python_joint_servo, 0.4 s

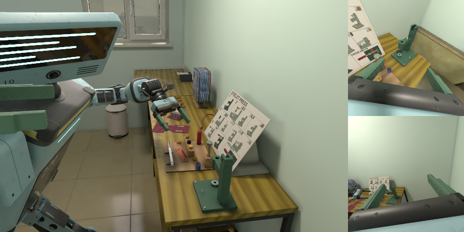R joints 29 78 78 129 -77 74 21, 333 -392 1317, 93 37 -7, 37 -93 2, 110. L joints 78 66 -36 126 -97 54 4, 518 213 1005, 55 -63 -55, -75 -67 2, 110. Torso joints 363. Base. Camera 512 -693 1431, -1 92 -40, 100 1 1
right.servo_j([0.503, 1.359, 1.354, 2.258, -1.341, 1.285, 0.361])
right.gripper.move(0.110)
left.servo_j([1.363, 1.154, -0.620, 2.199, -1.695, 0.946, 0.068])
left.gripper.move(0.110)
torso.move(0.363)
base.move(0.000, 0.000, 0.000)

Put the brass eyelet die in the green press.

right.servo_j([0.503, 1.358, 1.353, 2.259, -1.342, 1.285, 0.361])
left.servo_j([1.395, 1.424, -0.780, 2.251, -1.906, 0.882, 0.443])
